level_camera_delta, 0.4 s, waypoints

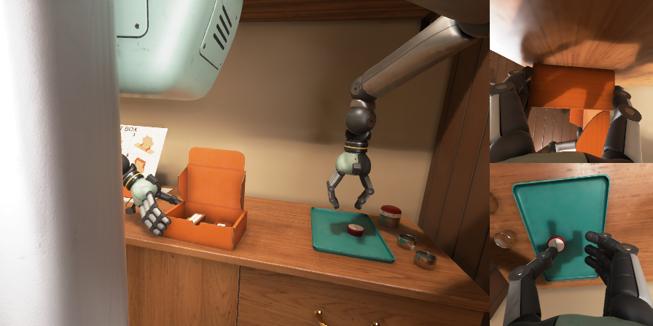R 309 242 689, -1 100 0, -97 -1 24, 43, tips 0 -31 145, 23 30 147, 0 29 147, -23 29 147. L -190 316 692, 80 57 -20, 24 0 97, 122, tips 0 75 145, 23 -65 147, 0 -65 147, -23 -65 147. Base. Camera 354, 1 21 98, 100 -6 0

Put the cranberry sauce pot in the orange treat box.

R550521519501499499501t500499500i500500500m500499500r500500500 L500501500500500500484t500474507i500520503m500515503r500509502 B500500500
